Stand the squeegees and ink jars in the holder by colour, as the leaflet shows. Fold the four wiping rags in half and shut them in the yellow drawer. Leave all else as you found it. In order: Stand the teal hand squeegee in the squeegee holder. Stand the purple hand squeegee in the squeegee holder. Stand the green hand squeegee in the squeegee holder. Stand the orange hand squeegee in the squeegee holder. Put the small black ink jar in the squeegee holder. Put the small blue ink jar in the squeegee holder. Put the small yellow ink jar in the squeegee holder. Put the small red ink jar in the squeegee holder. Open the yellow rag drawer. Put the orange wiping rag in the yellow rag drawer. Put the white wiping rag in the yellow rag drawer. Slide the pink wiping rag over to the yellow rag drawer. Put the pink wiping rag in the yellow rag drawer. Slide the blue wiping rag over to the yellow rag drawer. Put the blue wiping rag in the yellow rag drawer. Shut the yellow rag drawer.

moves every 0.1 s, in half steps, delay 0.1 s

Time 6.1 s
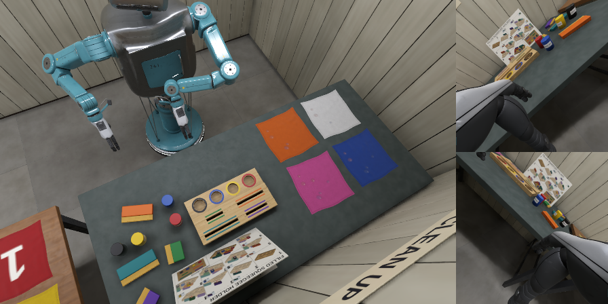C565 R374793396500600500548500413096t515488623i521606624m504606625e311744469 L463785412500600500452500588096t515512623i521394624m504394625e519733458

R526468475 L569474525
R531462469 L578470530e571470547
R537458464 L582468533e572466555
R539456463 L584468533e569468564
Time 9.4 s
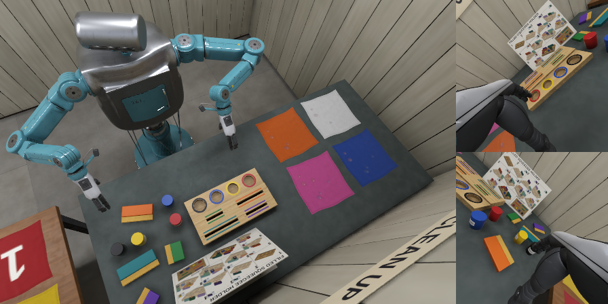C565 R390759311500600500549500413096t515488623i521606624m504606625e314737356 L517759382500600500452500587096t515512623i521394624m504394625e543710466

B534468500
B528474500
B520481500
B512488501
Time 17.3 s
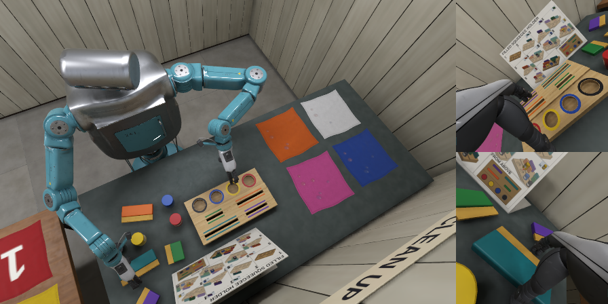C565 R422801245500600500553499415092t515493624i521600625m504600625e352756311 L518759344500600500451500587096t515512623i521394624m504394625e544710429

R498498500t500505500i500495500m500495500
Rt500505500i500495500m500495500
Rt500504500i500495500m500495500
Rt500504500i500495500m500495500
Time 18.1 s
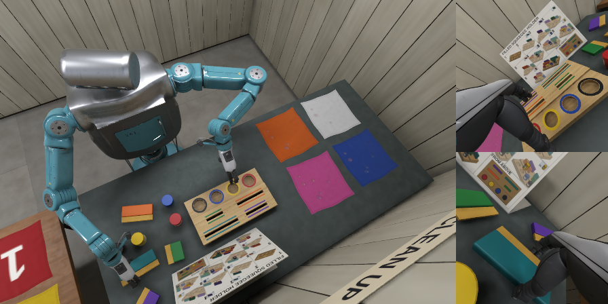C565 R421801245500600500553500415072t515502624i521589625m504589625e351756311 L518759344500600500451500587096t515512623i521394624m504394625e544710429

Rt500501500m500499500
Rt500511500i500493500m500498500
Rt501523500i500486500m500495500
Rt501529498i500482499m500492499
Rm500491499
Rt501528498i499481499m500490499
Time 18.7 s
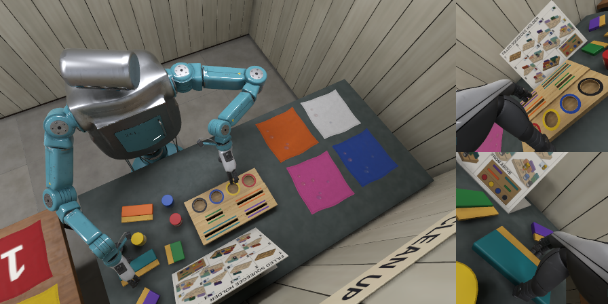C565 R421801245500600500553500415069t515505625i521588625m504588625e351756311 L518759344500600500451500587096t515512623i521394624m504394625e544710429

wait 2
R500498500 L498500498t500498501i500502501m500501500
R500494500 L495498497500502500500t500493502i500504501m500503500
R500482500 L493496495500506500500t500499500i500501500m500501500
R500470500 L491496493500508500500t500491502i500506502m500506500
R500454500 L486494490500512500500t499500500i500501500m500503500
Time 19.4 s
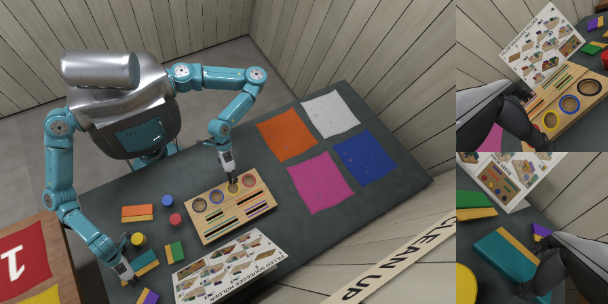C565 R421800245500600500553500415068t515504625i521587625m504588625e351756311 L517759344500600500453500588096t515508624i521398625m504396625e544710428

R502440500 L484492486500514500500t500499500i500503500
R502426500502500500500 L479490485500516500500t500499500
R500420502 L477490483500518500500t500493501i500501500m500502500
R503424506506504499500 L475488482500520500500t500499500i500497499
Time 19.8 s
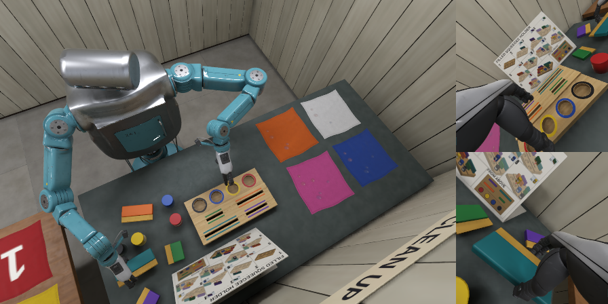C565 R422788245500600500553500415068t515504625i521587625m504588625e351753308 L513757341500600500462500593090t515506625i521404627m504399625e544710426

R506436513510506498500 L474488480500520500500t500499499i500496498m500504500
R509456521516510497500 L474490480500520500500t500501499i500495498
R512474526522514496500 L475490482500520500500t500499499i500495498m500504500
R515484530526516496500 L472488480498520500500t500499500
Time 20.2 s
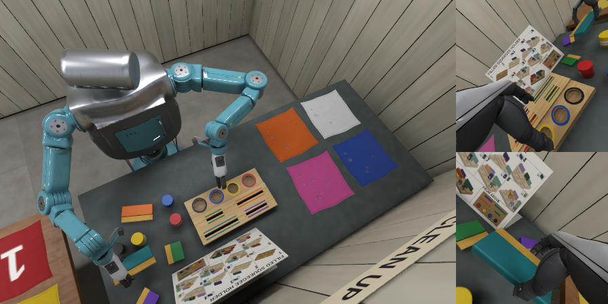C565 R423774248502600507549505413068t515504625i521587625m504588625e353748305 L508755337500600500476500597084t515503624i521405627m504402625e544709421

R516490534528518495500 L474488480500520500500t500497500i500498498m500503500
R516492534528520495500 L475488482500520500500t500491501i500496499
R516494534530518495500t503528497 L475488482500520500500t500497500i501494498m500502500
R516494534530518495500 L473488482500520502500i500500499m500502500
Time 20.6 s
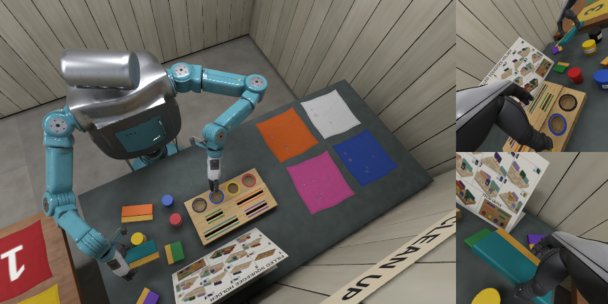C565 R426772256507596525537521410068t515504625i521587625m504588625e358748304 L502752333501600500491500600080t515500624i521404627m504405625e544709416

R516494534528518495500 L474488480500520502500t500500499i500506499m500503500e496490476
R514494534528518495500 L472488480498522500500t500498500i500503500m500501500
R514496534528518495500 L474488480498520500500t500487500i500504501m500505500
R514496536528518495500 L475490482500520500500t500498500i500503500m500503500
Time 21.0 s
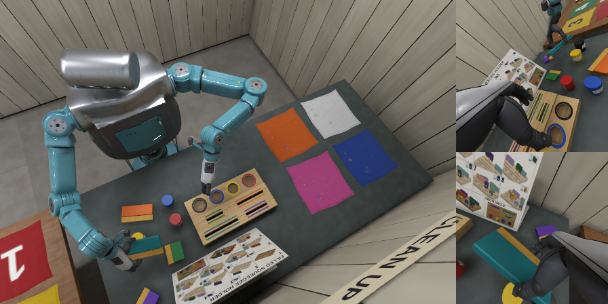C565 R430770264515589543526539412068t516505625i521588626m504588625e362748304 L497750328500600500506500600075t515497624i521406625m504408625e543707411

R514494536528518495500e506500499 L475490482500520500500t500499500i500503500m500504500
R514494536528518495500e497496496 L472488480500520500500
R514496534528518495500t500528498e495494495 L472488480500520500500t499500500i500503499m500503500
R514496534528518495500e493496497 L474488480500520500500t500499500
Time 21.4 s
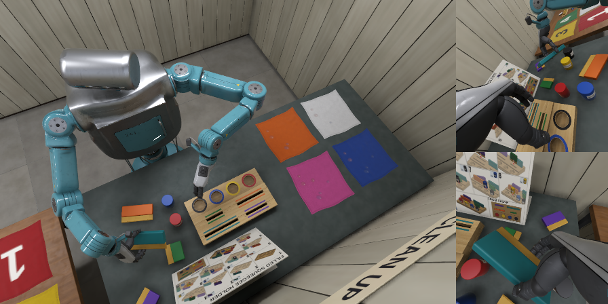C565 R433769272525578558516555418068t516505625i521588626m504588625e364749304 L491747324500600500521500598068t515493624i521408626m504412625e542707405

R514494534528518495500e491498497 L475488482500520500500t500498500i500504500m500503500
R514494536528518495500e490498500 L475488482500520500500m500501500
R514496536528518495500e488500502 L474490480500520500500t500492500i500506501m500503500
R514496536528518495500e486502502 L474488480500520500500t500498500i500502500
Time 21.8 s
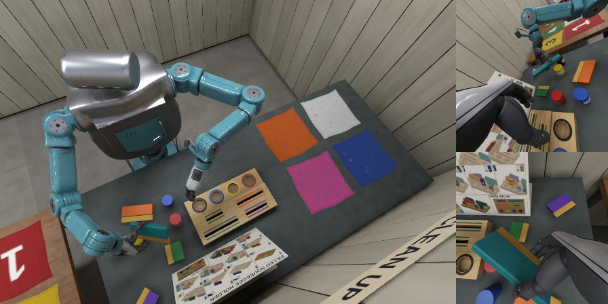C565 R437768280536564568508571430068t515505625i521588626m504588625e362749304 L485745320500600500536500593064t515492624i521412625m504415625e540706399

R512496537528518495500e486504502 L472488480500520500500t500497500i500504500m500504500
R512496537528518495500e482504503 L474488480500520500500i500503500
R514496536528518495500e483506505 L475488482498520500500t500495500
R514498536530518495500e487512510 L475490482498520502500t501485498i500508499m500504499
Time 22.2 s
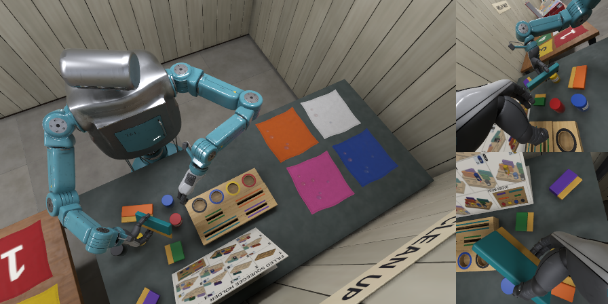C565 R440766288548548574502583445068t515505625i521588626m504588625e359749305 L480742316500600500549499587056t515488624i521417626m504418625e537705392

R514496538529518493500 L473490482500522502500t500497500i500504500m500503500
R514496538527518494500 L472488480500522500500t500497500i500503500m500503500
R512496539526518496500 L474488480500520500500t499505501
R512496539528518495500 L477488482500518500500
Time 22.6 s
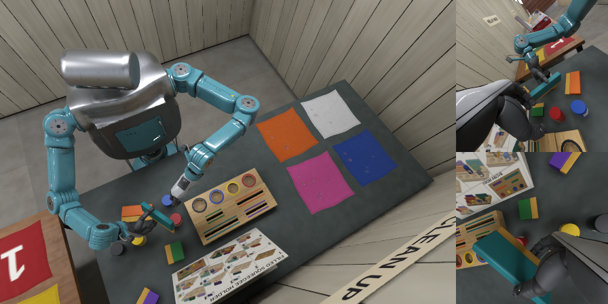C565 R444765297560530574499593463068t515505625i521588626m504588625e357753308 L474740312500600500563500578044t515481624i521422626m504421625e533705386

R514496538528518495500 L477490483500518500500
R514496538528518495500 L477492483500518500500
R514496538528518495500 L479492485500516500500
R512498535524514496500 L484492488500512500500
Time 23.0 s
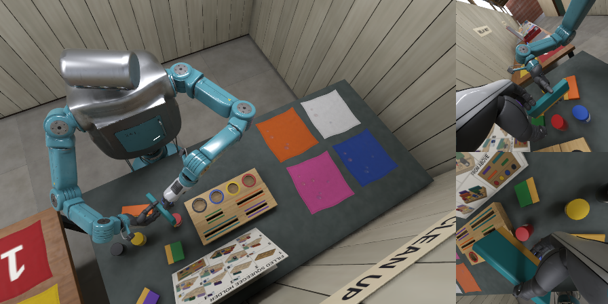C565 R447764305571513570498599483068t515505625i521588626m504588625e356759313 L469738308500600500573500569046t515484625i521422626m504422625e529705379

R511498529519512495500 L489494492498508500500
R508498521513510496500 L493498495
R504498513508506499500 L497498496500502500500
hold
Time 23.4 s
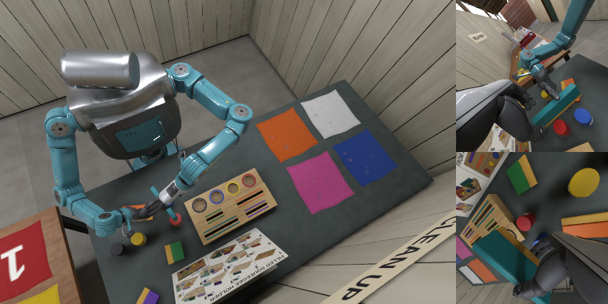C565 R449763311577501563500600498068t515505625i521588626m504588625e355763318 L466737306500600500577500564047t515484625i521422626m504422625e526705376

L498500498
R500500500
hold
hold
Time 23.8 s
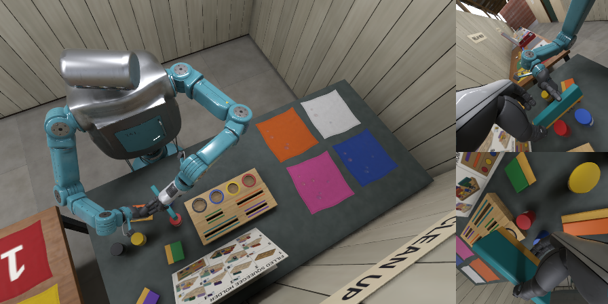C565 R450763311578500563500600499068t515505625i521588626m504588625e355764318 L466736306500600500577500563047t515484625i521422626m504422625e526705376

L498504500
L495510497
L489518494e495502495
L482528489498500502500e492508491
L480534487
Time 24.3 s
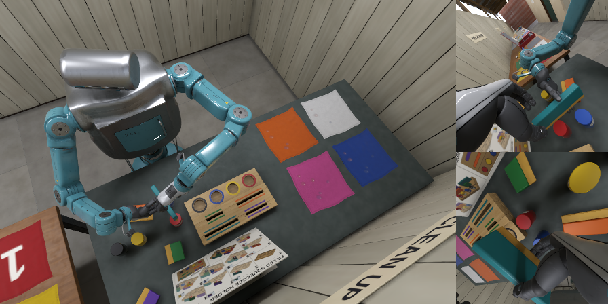C565 R450763311578500563500600499068t515505625i521588626m504588625e355764318 L465739305500600500578500563047t515484625i521422626m504422625e525705375

L482540489498498502500
L486540490
L489542494
L495540497
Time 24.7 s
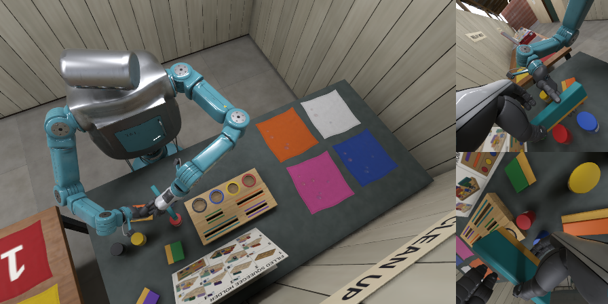C565 R450763311578500563500600499068t515505625i521588626m504588625e355764318 L461747302498600499577502564047t515484625i521422626m504422625e524709373

L498538498
L500534500
L500530500
L500520500
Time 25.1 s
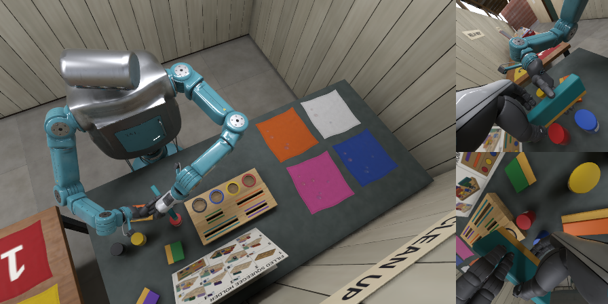C565 R450763311578500563500600499068t515505625i521588626m504588625e355764318 L460755302498600499577502564047t515484625i521422626m504422625e523714373

L500512500
hold
hold
hold
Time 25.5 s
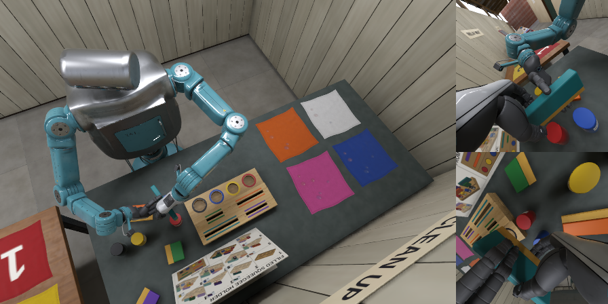C565 R450763311578500563500600499068t515505625i521588626m504588625e355764318 L460758302498600499577502564047t515484625i521422626m504422625e523715373

Lt500495500i500506500m500505500
hold
L500500500t500495500i500506500m500505500
Lt500495500i500506500m500505500
Lt500495500i500506500m500505500
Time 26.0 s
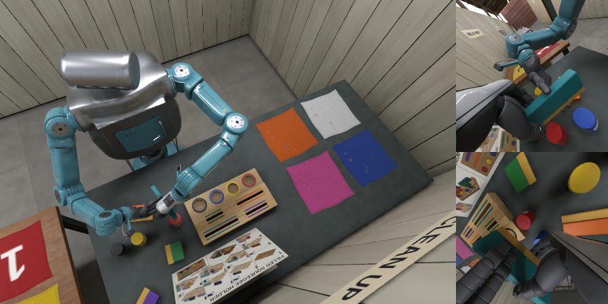C565 R450763311578500563500600499068t515505625i521588626m504588625e355764318 L460758302498600499577502564037t515479625i521428626m504427625e523715373

Li500506500m500505500
Lt500495500i500506500m500505500
Lt500495500i501506500m500505500
Lt500495500i501506500m500505500
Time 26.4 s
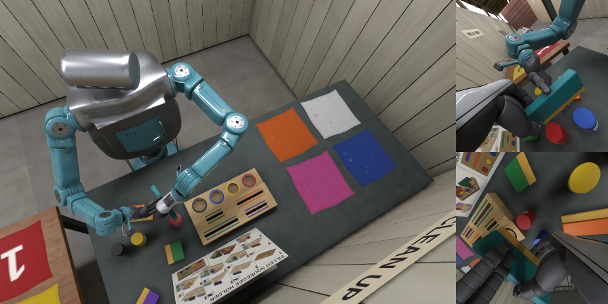C565 R450763311578500563500600499068t515505625i521588626m504588625e355764318 L460758302498600499577502564026t515475625i521435626m505433625e523715373

Lt500495500i500501500m500505500
Lt500495499m500505500
Lt500500499m500505500
Lt501492498i500508498m500502499
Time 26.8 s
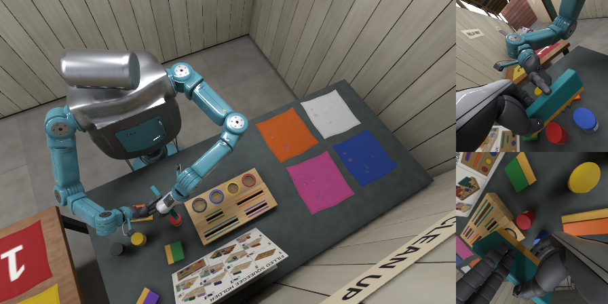C565 R450763311578501563500600499068t515505625i521588626m504588625e355764318 L460758302498600499577502564018t515470625i521437626m505438626e523715373

Lt502479493i499517495m500506497
Lt504466486i499523491m500509495
R500500500 Lt504464483i499524489m500511494
Lt504465484i499525489
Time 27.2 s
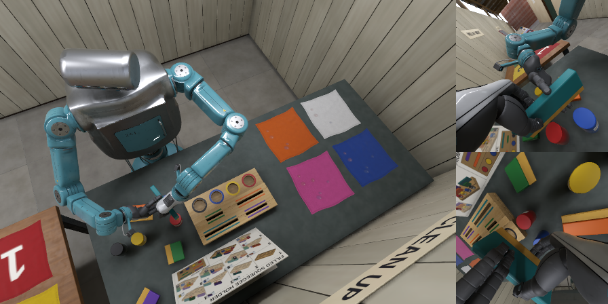C565 R450763311578500563500600499068t515505625i521588626m504588625e355764318 L460758302498600499577502564014t515469624i521439626m504439625e523715373

hold
Lm501511495
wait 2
Rt500514500i500490500m500495500
Rt499500500i500500501m500499500
Rt500499500i500501500m500501500
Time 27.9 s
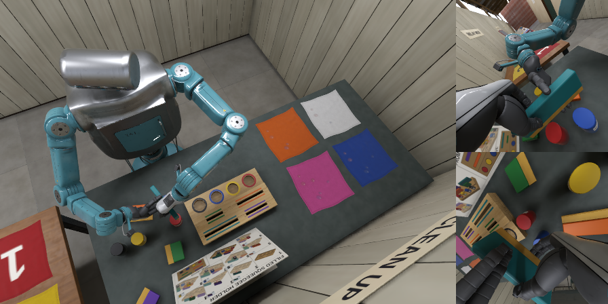C565 R450763311578501563500600499070t515504625i521588626m504588626e355764318 L460758302498600499577502564014t514468624i516440625m504440625e523716373

Rt500499500i500502500m500502500
Rt500498500i500502500m500502500
Rt500498500i500502500m500503500
Rt500492500i500509500m500510500
Rt500490499m500514499
